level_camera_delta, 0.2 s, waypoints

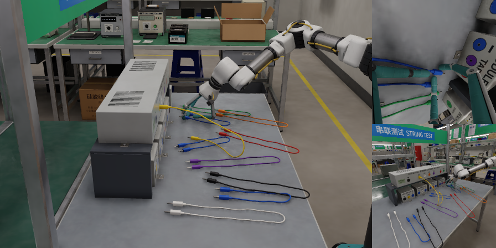R 9 674 1624, -52 82 25, -73 -58 36, 24, tips 0 -16 168, 17 10 199, -17 10 199. Base. Camera 1460, 0 40 92, 100 0 0

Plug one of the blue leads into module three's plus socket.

R500500500500500500496t500500500i494496498m506497498 B500500500
